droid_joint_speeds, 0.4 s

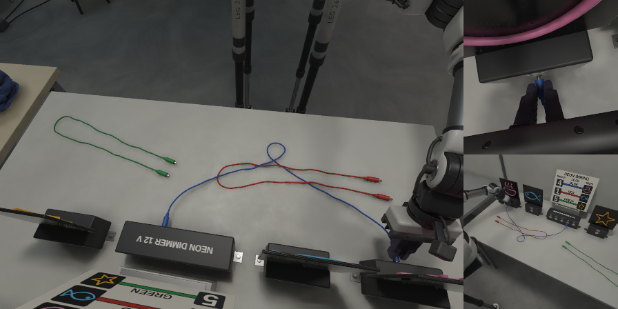R joints -72 95 105 85 -89 -50 164, 834 298 51, 45 1 -89, 2 -100 0, 11. Torso joints 633. Base. Camera 930 -28 626, -45 -12 -89, -15 99 -5

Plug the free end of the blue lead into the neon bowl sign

[0.07, -0.03, -0.02, -0.11, -0.02, -0.02, 0.04, 1.00, 0.000, 0.000, 0.000, 0.000]
